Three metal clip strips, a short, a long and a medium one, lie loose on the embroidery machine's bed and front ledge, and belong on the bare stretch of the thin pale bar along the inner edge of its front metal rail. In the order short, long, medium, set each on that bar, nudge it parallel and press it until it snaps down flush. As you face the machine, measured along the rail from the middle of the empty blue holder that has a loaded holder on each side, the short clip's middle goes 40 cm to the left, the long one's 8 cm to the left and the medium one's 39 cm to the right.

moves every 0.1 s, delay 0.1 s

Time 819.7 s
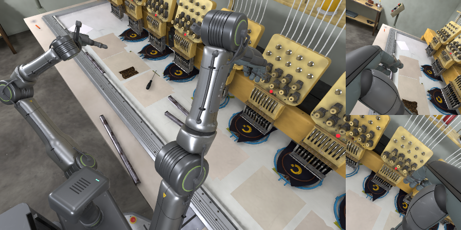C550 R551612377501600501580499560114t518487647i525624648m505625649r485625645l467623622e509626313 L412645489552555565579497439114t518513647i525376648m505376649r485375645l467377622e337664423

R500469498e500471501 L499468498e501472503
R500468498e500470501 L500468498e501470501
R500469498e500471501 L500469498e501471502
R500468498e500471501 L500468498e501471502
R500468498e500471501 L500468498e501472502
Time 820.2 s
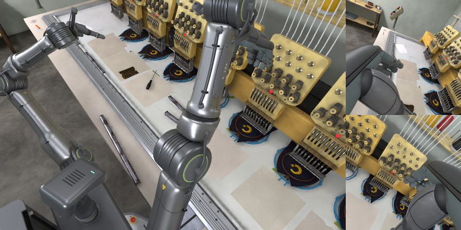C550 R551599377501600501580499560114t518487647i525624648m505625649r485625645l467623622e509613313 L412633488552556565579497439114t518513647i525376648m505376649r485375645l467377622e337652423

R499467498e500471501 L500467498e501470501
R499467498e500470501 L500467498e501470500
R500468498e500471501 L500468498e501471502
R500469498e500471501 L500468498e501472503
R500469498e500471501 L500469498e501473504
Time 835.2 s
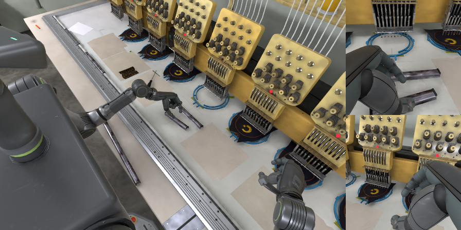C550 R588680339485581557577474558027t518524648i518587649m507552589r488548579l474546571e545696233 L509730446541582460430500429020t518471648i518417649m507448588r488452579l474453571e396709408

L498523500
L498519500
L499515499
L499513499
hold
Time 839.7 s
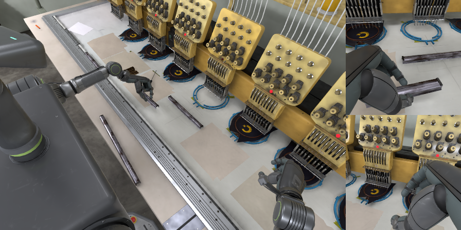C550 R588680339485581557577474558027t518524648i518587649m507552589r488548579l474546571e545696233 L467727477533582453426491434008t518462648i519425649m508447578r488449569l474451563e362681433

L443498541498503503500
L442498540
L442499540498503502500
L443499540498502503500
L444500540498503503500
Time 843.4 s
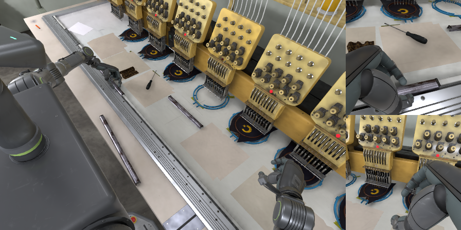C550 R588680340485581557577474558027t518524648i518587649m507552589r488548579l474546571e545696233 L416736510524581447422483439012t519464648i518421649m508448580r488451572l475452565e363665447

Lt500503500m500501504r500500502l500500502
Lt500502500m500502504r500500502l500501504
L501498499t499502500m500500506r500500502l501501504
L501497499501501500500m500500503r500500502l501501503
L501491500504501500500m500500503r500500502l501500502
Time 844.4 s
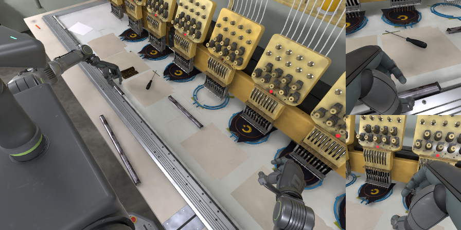C550 R588680340485581557577474558027t518524648i518587649m507552589r488548579l474546571e545696233 L418731511524586455421491439017t518469648i518419649m507449588r488451577l475454571e356662445

L511495502516501497500
L509498502512501497500
L505498500508501498500
hold
hold
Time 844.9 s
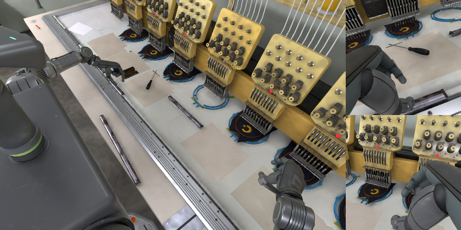C550 R588680339485581557577474558027t518524648i518587649m507552589r488548579l474546571e545696233 L422730513527592473420506440018t518469648i518419649m507448588r488452578l475454571e350662441

L500498499
hold
hold
L500506499
L500512499
L500516498499500500500
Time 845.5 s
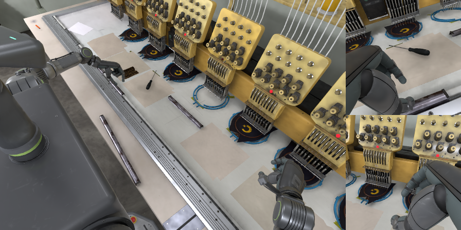C550 R588680339485581557577474558027t518524648i518587649m507552589r488548579l474546571e545696233 L422731513528593474420507440018t518469648i518419649m507448588r488452578l475454571e350663441

L500516499
L500516498
L499519497
L500519497
Lt497503502
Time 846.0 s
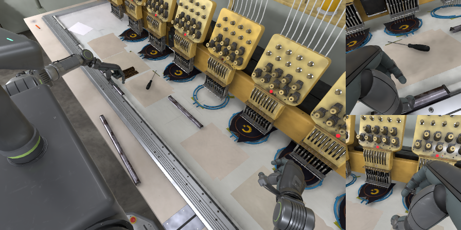C550 R588680339485581557577474558027t518524648i518587649m507552589r488548579l474546571e545696233 L421734514527592473420506440015t521467646i518419649m507448588r488452578l475454571e354665441

Lt496504502
Lt494504503
Lt493505502
hold
L501510496t492505502
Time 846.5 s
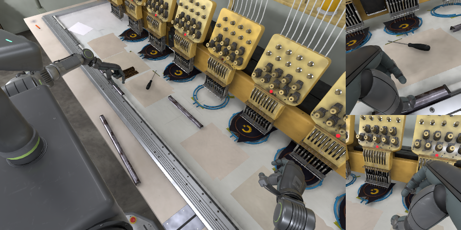C550 R588680339485581557577474558027t518524648i518587649m507552589r488548579l474546571e545696233 L421734514526593472420505441016t521467648i518419649m507448588r488452578l475454571e354665442

L501498497499500497500
L502485490498501496500t492505501
L502473478496501496500t493505500
L503467461496502496500t497503500
L504471445496502497500t503498499
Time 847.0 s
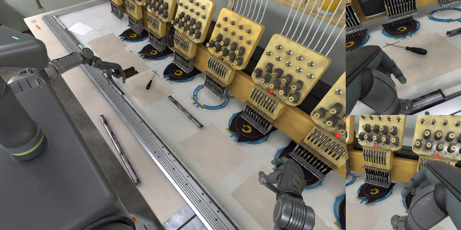C550 R588680340485581556577474558027t518524648i518587649m507552589r488548579l474546571e545696233 L423730511528591469419504441021t513472649i518419649m507448588r488452578l475454571e351663441

R500499495 L508481434496502498500t505497499
L510489431496501498500
L511492431496501498500
L511493431496501498500
L510492430496502498500
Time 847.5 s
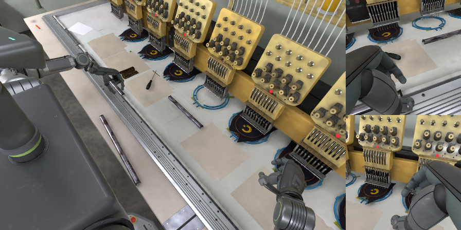C550 R588680339485581557577474558027t518524648i518587649m507552589r488548579l474546571e545696233 L426723482529589464418503442018t517470648i518419649m507448588r488452578l475454571e331652432

R499499498 L509492429496502498500
L509492429496502498500
L510493429496502498500
L510493430496502498500
R500500499 L510493430496502498500
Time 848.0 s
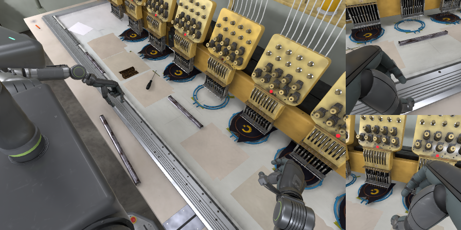C550 R588680339485581557577474558027t518524648i518587649m507552589r488548579l474546571e545696233 L430720454530586459417502444018t517470648i518419649m507448588r488452578l475454571e321648424

L510492431496501499500
L510492430496501499500
L510492431496502499500
L510493430496502498500
L510493431496502498500
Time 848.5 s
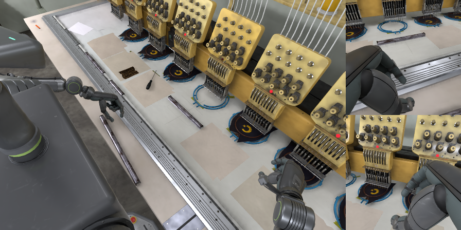C550 R588680339485581557577474558027t518524648i518587649m507552589r488548579l474546571e545696233 L433718429530584455416501445018t517470648i518419649m507448588r488452578l475454571e317650416

L510492431
L508493437497501499500
L507494447497501499500
L505495463
L503497479
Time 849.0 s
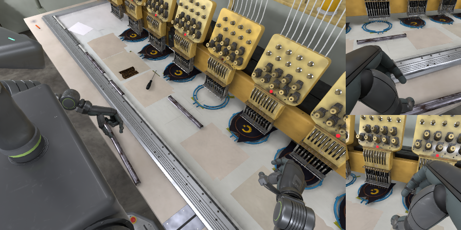C550 R588680339485581557577474558027t518524648i518587649m507552589r488548579l474546571e545696233 L437715404532581451416501446018t517470648i518419649m507448588r488452578l475454571e314664399

L501498491499501500500
hold
hold
hold
hold
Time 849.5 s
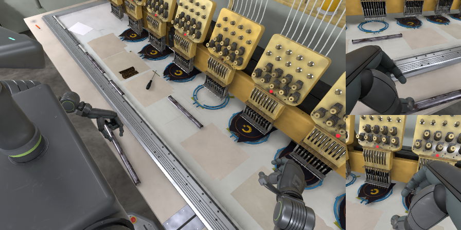C550 R588680339485581557577474558027t518524648i518587649m507552589r488548579l474546571e545696233 L437715400531581450415500447018t517470648i518419649m507448588r488452578l475454571e315668395

hold
L499500499
L498501499
hold
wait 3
L498512502
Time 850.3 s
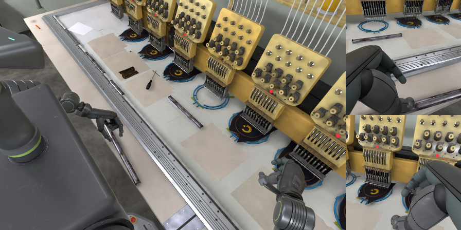C550 R588680339485581557577474558027t518524648i518587649m507552589r488548579l474546571e545696233 L437715400531581450415500447018t517470648i518419649m507448588r488452578l475454571e314668395

L495526506
L493541510
L491548512
L493548510
L495542506
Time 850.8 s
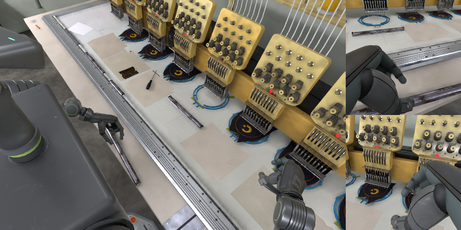C550 R588680339485581557577474558027t518524648i518587649m507552589r488548579l474546571e545696233 L435728403531581450415500447018t517470648i518419649m507448588r488452578l475454571e316674388

L498533502
L499524500
L499515499
hold
hold
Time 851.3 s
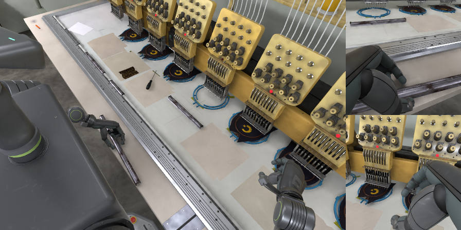C550 R588680339485581557577474558027t518524648i518587649m507552589r488548579l474546571e545696233 L434740404531581450415500447018t517470648i518419649m507448588r488452578l475454571e321683380

Lt501499500i500502500
Lt500495500i499505500
L500499500500501500500i500505500
Lt500495500i500506500
Lt500496500i501506500
Lt500501500i500506500
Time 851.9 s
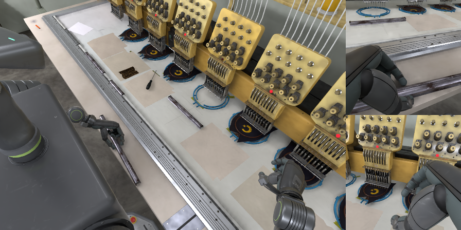C550 R588680339485581557577474558027t518524648i518587649m507552589r488548579l474546571e545696233 L434740405531581450415500448012t518465648i518423650m507448588r488452578l475454571e321683380

hold
Lt500496499i500505499r500500499
Lt501490498i501506498m500500496r500500496l501499497
Li501505498
Lt501490498i501506498r500500496
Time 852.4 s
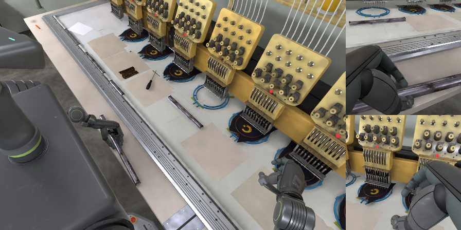C550 R588680339485581557577474558027t518524648i518587649m507552589r488548579l474546571e545696233 L434740405531581449415500448009t518465648i518428650m507448586r488452576l475453569e321683380

Lt500491498i501507498m500500496r500500497l500500497
L499499499t500492498r500500497
Lm500500496r500500497l500500497
Lm500500496r500499497l500499497
hold
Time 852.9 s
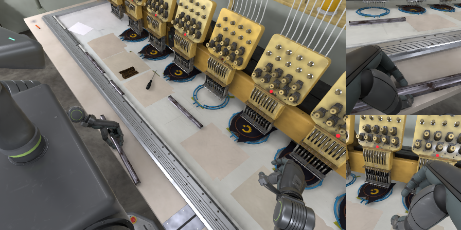C550 R588680339485581557577474558027t518524648i518587649m507552589r488548579l474546571e545696233 L434740405531581449415500448008t518464648i519427650m507448581r489452572l475453565e321683380

Lm500500497r499499498l500499498
hold
Lr499498499l500499499
L499499500
hold
hold
L500499500
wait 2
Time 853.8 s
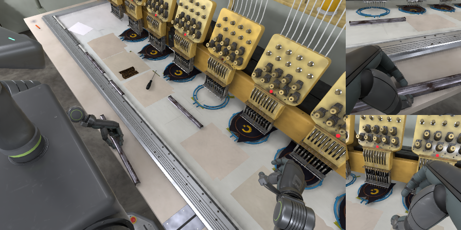C550 R588680339485581557577474558027t518524648i518587649m507552589r488548579l474546571e545696233 L434740405531581449415500448008t518464648i519427650m508447577r488450569l474451562e321683380

L499486499
L501473501
L507463509500499501500
L515463520499498502500
L526473534497497504500
L534485546496497505500
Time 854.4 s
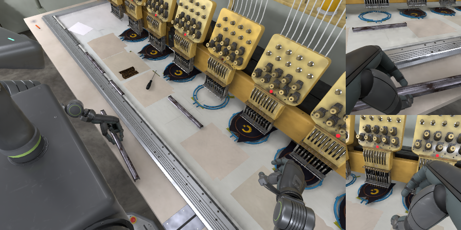C550 R588680339485581557577474558027t518524648i518587649m507552589r488548579l474546571e545696233 L436731407530581450415499447008t517464648i519427650m508447577r488450569l474451562e319678389

L540493553496496505500
L542497556496496506500
L543498555496496506500
L542499554496496506500
L539501551497496505500t502492498r500500499
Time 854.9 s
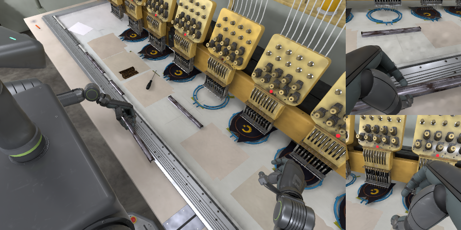C550 R588680340485581557577474558027t518524648i518587649m507552589r488548579l474546571e545696233 L451727428526580446418489444008t517464648i519427650m508447577r488450569l474451562e336683410

L535504546498496504500
L529508538499497503500
L523509529
L515507518
hold
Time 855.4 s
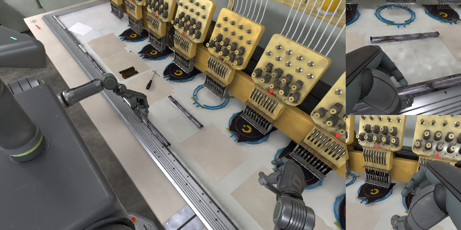C550 R588680339485581557577474558027t518524648i518587649m507552589r488548579l474546571e545696233 L465730445524579444421482441008t518463648i518427650m508447577r488450568l474451562e356690420

hold
hold
L499499499
hold
L499502499
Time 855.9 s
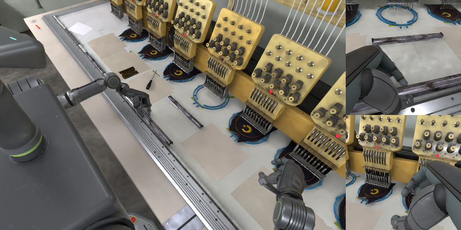C550 R588680339485581557577474558027t518524648i518587649m507552589r488548579l474546571e545696233 L467731448524579444422482440008t518463648i518427650m508447577r488450568l474451562e359691421

L499506498
L499509498
L499508498
L499506499
L499505499
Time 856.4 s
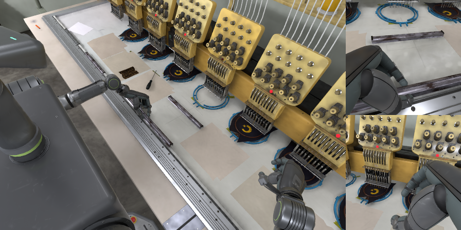C550 R588680339485581557577474558027t518524648i518587649m507552589r488548579l474546571e545696233 L467734448524579444422482440008t518463648i518427650m508447577r488450568l474451562e359692419

L498504498
L496502497
L494501495
L493500494
L494501495t500497499i500504499
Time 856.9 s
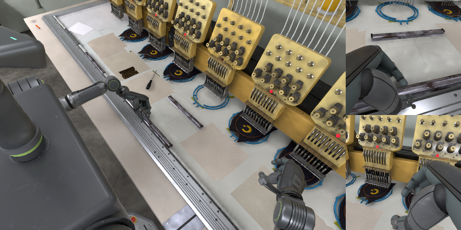C550 R588680339485581557577474558027t518524648i518587649m507552589r488548579l474546571e545696233 L466735447525579444422482440008t519463648i518427650m508447577r488450568l474451562e358692418

Lt499500500i500501500
Lt500501500i500500499
Lt500502500i500500499
Lt500502500i500499500
Lt500503500
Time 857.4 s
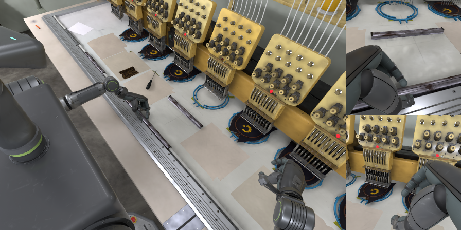C550 R588680339485581557577474558027t518524648i518587649m507552589r488548579l474546571e545696233 L465736446525579444422482440009t519464648i518425649m508447577r488450568l474451562e357692418

Lt500506500i500495500m500500501r500500501
Lt500507500i500494499m500499504r500501502l501502504
Lt500504500m500500505r501504504l500501504
Lt499501500i499498500m500500505r500502507l501502506
Lm500499504l501501505
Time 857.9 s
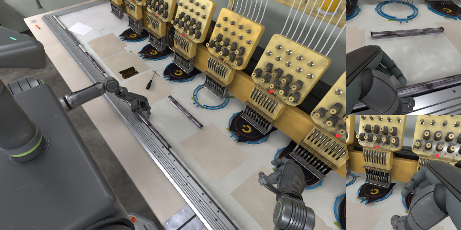C550 R588680339485581557577474558027t518524648i518587649m507552589r488548579l474546571e545696233 L465736446524579444422482440020t518471648i518419649m508447581r488452571l474452565e357692418

R499499499 L500498499t500499500m500500503r500499504l501502503
L501494499502500500500i500501500m500500503r500500503l500500502
L501487499506501499500l500500502
L503482500511501499500m500500502r500500502
L505481501515501498500m500500502
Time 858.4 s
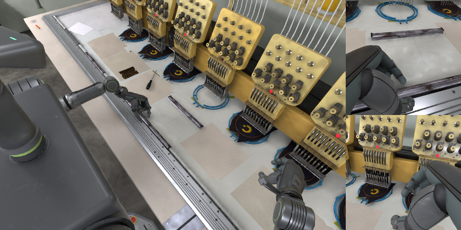C550 R588680339485581557577474558027t518524648i518587649m507552589r488548579l474546571e545696233 L465734446525581447421485440019t518470648i518419649m508448586r488453578l474453571e356691418

L508484501518501498500
L510490502519501497500m500500502
L510494502518501497500
L509497502515501498500
L506498501511501499500
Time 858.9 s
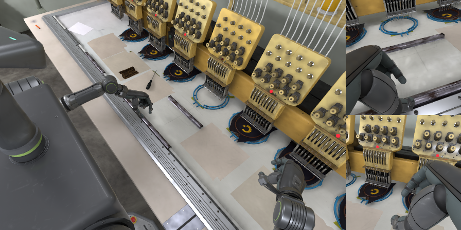C550 R588680339485581557577474558027t518524648i518587649m507552589r488548579l474546571e545696233 L469730448527591467420502440018t518470648i518419649m508448588r488452578l474453571e356694415

hold
hold
L500499499
hold
hold
hold
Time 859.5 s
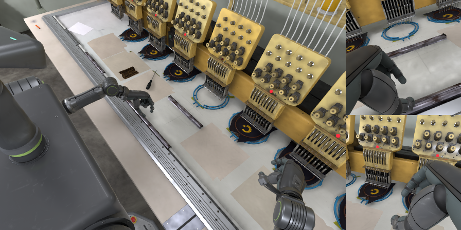C550 R588680339485581557577474558027t518524648i518587649m507552589r488548579l474546571e545696233 L470730449527593474420507441018t518470648i518419649m508448588r488452578l474453571e357695413

hold
L500500499
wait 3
L500505499500500499500
L500511499
L499516499500499499500
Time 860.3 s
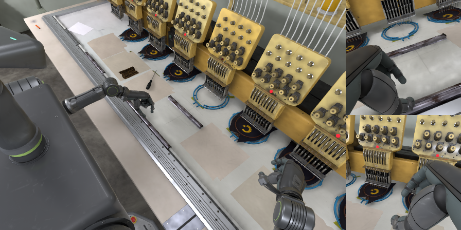C550 R588680339485581557577474558027t518524648i518587649m507552589r488548579l474546571e545696233 L470731449527593474420507441018t518470648i518419649m508448588r488452578l474453571e357696413

L499517499
L499516499
L499519499
Lt498501501
hold
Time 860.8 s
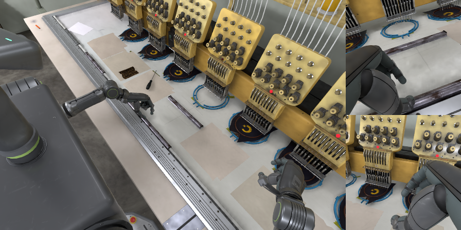C550 R587680339485581557577474558027t518524648i518587649m507552589r488548579l474546571e545696233 L470734449528592474420507440016t520467647i518419649m508448588r488452578l474453571e358697411

L501517499t496503502
R501500502
Lt495504503
Lt494505503
L501511499500499498500
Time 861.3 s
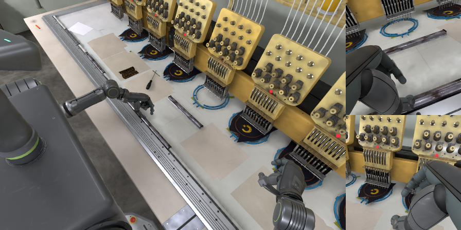C550 R588680339485581557577474558027t518524648i518587649m507552589r488548579l474546571e545696233 L470734449526593473420506441015t520467647i518419649m508448588r488452578l474453571e359697412

L501500499499499497500t494506502
L507488501497499496500t493507502
L517475504495500495500
R499498499 L530471508494500495500t495505500
R498497497 L543477512493501495500t502498499
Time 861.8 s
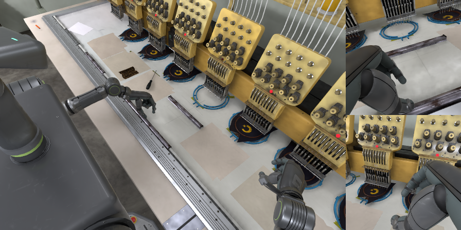C550 R588680340485581556577474558027t518524648i518587649m507552589r488548579l474546571e545696233 L475729450530590468420505440022t513473650i518419649m508448588r488452578l474453571e361696416

R498499497 L552489516493500496500t504496499
L560497518492500496500t504496499
R500500499 L562501518492500496500
L563501518492501496500
L562501517493501496500
